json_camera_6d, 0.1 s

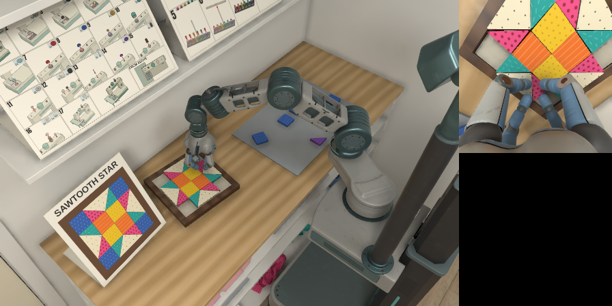R -103 34 1526, 0 65 76, -66 -57 49, 27, tips 0 -23 157, 23 0 158, 0 23 157, -23 0 157. Base. Camera 1229, -1 -65 -76
{"arm": {"position": [-0.103, 0.034, 1.526], "rotation": [-0.754, 0.497, -0.429, -0.657, -0.570, 0.494], "gripper": 0.027, "thumb": [0.000, -0.023, 0.157], "index": [0.023, 0.000, 0.158], "middle": [0.000, 0.023, 0.157], "ring": [-0.023, 0.000, 0.157]}, "base": [0.000, 0.000, 0.000]}

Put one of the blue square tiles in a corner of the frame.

{"arm": {"position": [-0.098, 0.024, 1.521], "rotation": [-0.760, 0.496, -0.421, -0.650, -0.578, 0.492], "gripper": 0.044, "thumb": [0.000, -0.032, 0.157], "index": [0.032, 0.000, 0.158], "middle": [0.000, 0.032, 0.157], "ring": [-0.032, 0.000, 0.157]}, "base": [0.000, 0.000, 0.000]}
